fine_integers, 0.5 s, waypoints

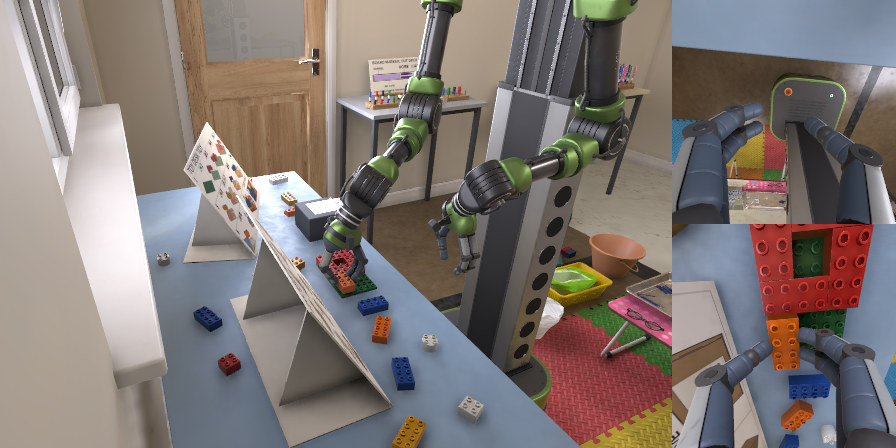R 503 61 39, -2 0 -100, -100 0 2, 26, tips 0 -21 144, 12 22 146, -12 22 146. L 270 172 88, 0 0 -100, 0 -100 0, 46, tips 0 32 145, 12 -32 146, -12 -31 147. Base. Camera 899 861 660, -37 -80 -47, -91 42 1
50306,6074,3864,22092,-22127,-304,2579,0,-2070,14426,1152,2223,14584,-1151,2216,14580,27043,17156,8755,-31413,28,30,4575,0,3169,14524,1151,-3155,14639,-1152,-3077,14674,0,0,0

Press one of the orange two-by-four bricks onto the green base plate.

50474,5873,2557,22146,-22179,-177,1078,0,-243,13773,1151,569,14008,-1152,562,14004,27054,17134,8757,-31410,27,36,4576,0,3184,14523,1151,-3192,14653,-1151,-3139,14693,0,1,0
